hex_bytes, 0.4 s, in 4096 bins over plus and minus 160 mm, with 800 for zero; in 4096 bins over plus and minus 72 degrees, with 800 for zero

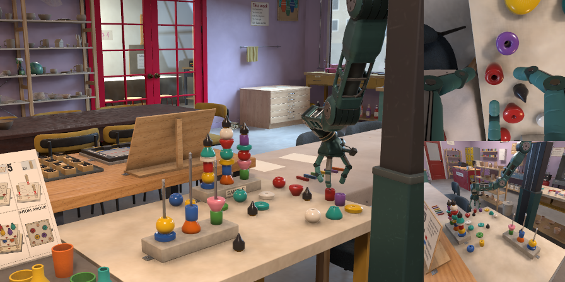R 417 477 1713, 0 100 0, -99 0 -15, 67, tips 0 -42 152, 36 21 152, -36 21 153. Base. Camera 549, 0 19 98, 100 1 0

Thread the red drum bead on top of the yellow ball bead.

7F87F7972800800800AF480089280277E7AF8038917B17FF800800800
